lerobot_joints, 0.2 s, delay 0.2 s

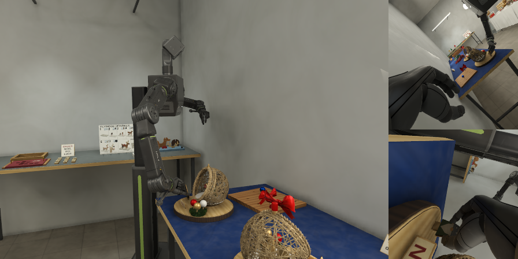R joints -19 68 -51 61 2 74 -51, 205 -416 55, 79 38 -48, -42 91 4, 13, tips 12 21 104, 13 56 105, 5 38 53, -9 36 47, -18 35 43. L joints 94 125 -114 126 -39 62 87, 241 332 328, 14 -39 -91, -31 85 -42, 22, tips 12 -22 104, 20 -56 106, 5 -57 105, -8 -34 56, -18 -33 50. Torso joints 874. Base. Camera 372 -1632 473, -10 99 -10, 99 10 -2
{"right_j1.pos": -18.6, "right_j2.pos": 68.0, "right_j3.pos": -51.2, "right_j4.pos": 61.3, "right_j5.pos": 2.4, "right_j6.pos": 73.8, "right_j7.pos": -50.8, "right_grip.pos": 16, "right_thumb_x.pos": 12.5, "right_thumb_y.pos": 21.4, "right_thumb_z.pos": 104.3, "right_index_x.pos": 12.9, "right_index_y.pos": 56.5, "right_index_z.pos": 105.4, "right_middle_x.pos": 5.3, "right_middle_y.pos": 37.6, "right_middle_z.pos": 53.2, "right_ring_x.pos": -8.5, "right_ring_y.pos": 36.4, "right_ring_z.pos": 47.1, "right_little_x.pos": -18.4, "right_little_y.pos": 34.7, "right_little_z.pos": 43.2, "left_j1.pos": 94.3, "left_j2.pos": 124.8, "left_j3.pos": -114.3, "left_j4.pos": 125.9, "left_j5.pos": -38.8, "left_j6.pos": 62.4, "left_j7.pos": 87.1, "left_grip.pos": 27, "left_thumb_x.pos": 12.2, "left_thumb_y.pos": -22.0, "left_thumb_z.pos": 104.3, "left_index_x.pos": 19.6, "left_index_y.pos": -56.3, "left_index_z.pos": 105.7, "left_middle_x.pos": 4.8, "left_middle_y.pos": -56.8, "left_middle_z.pos": 105.2, "left_ring_x.pos": -8.1, "left_ring_y.pos": -33.8, "left_ring_z.pos": 55.6, "left_little_x.pos": -17.9, "left_little_y.pos": -32.7, "left_little_z.pos": 50.0, "t1.pos": 874.4, "forward.pos": 0.0, "left.pos": 0.0, "turn_left.pos": 0.0}

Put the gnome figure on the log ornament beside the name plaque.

{"right_j1.pos": -18.2, "right_j2.pos": 67.7, "right_j3.pos": -51.5, "right_j4.pos": 60.9, "right_j5.pos": 1.9, "right_j6.pos": 73.6, "right_j7.pos": -50.0, "right_grip.pos": 0, "right_thumb_x.pos": 13.5, "right_thumb_y.pos": 30.7, "right_thumb_z.pos": 102.2, "right_index_x.pos": 14.1, "right_index_y.pos": 47.0, "right_index_z.pos": 103.1, "right_middle_x.pos": 5.3, "right_middle_y.pos": 37.8, "right_middle_z.pos": 54.0, "right_ring_x.pos": -8.6, "right_ring_y.pos": 36.1, "right_ring_z.pos": 47.2, "right_little_x.pos": -18.2, "right_little_y.pos": 34.6, "right_little_z.pos": 43.3, "left_j1.pos": 94.3, "left_j2.pos": 124.8, "left_j3.pos": -114.3, "left_j4.pos": 125.9, "left_j5.pos": -38.8, "left_j6.pos": 62.4, "left_j7.pos": 87.1, "left_grip.pos": 28, "left_thumb_x.pos": 12.3, "left_thumb_y.pos": -21.8, "left_thumb_z.pos": 104.4, "left_index_x.pos": 19.6, "left_index_y.pos": -57.0, "left_index_z.pos": 105.7, "left_middle_x.pos": 4.8, "left_middle_y.pos": -56.8, "left_middle_z.pos": 105.2, "left_ring_x.pos": -8.1, "left_ring_y.pos": -33.8, "left_ring_z.pos": 55.0, "left_little_x.pos": -17.7, "left_little_y.pos": -32.8, "left_little_z.pos": 50.0, "t1.pos": 874.4, "forward.pos": -0.2, "left.pos": 0.0, "turn_left.pos": 0.0}
